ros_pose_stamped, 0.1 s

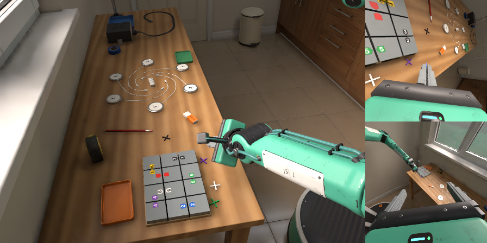R 575 -69 473, 2 90 -43, 95 12 30, 110. L 530 439 65, 68 -33 -65, 19 -78 60, 2. Camera 258 910 612, 47 -59 -65, -81 -59 -5
right_pose: {position: {x: 0.5752, y: -0.0688, z: 0.4728}, orientation: {x: -0.498, y: -0.682, z: -0.440, w: 0.306}}
right_gripper: {position: 0.1100}
left_pose: {position: {x: 0.5303, y: 0.4387, z: 0.0645}, orientation: {x: 0.886, y: 0.204, z: 0.323, w: 0.263}}
left_gripper: {position: 0.0017}

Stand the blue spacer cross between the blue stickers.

right_pose: {position: {x: 0.5757, y: -0.0691, z: 0.4725}, orientation: {x: -0.497, y: -0.682, z: -0.440, w: 0.306}}
left_pose: {position: {x: 0.5208, y: 0.4744, z: 0.0705}, orientation: {x: 0.849, y: 0.354, z: 0.240, w: 0.310}}
left_gripper: {position: 0.0000}
